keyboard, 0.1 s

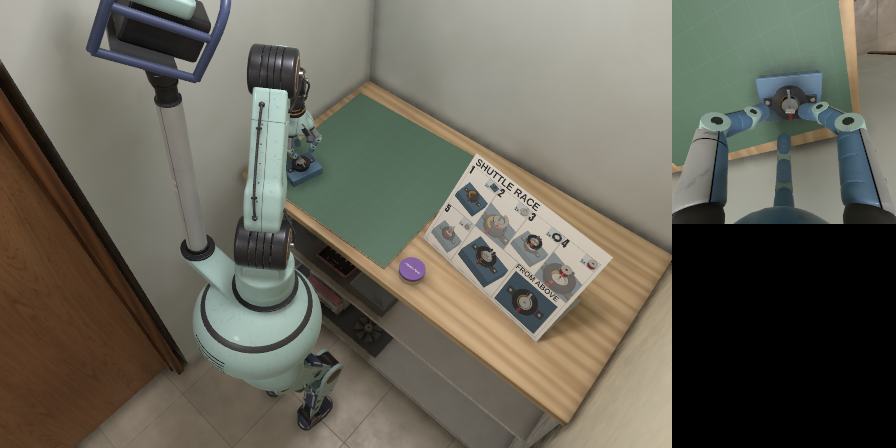R -105 1163 1129, 7 100 0, -100 7 5, 39, tips 0 -27 147, 24 14 147, -24 14 147. Base. Camera 1281, 0 81 59, 100 0 0

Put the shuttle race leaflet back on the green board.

> d11 r13 s6 k1 e5 l6 x1
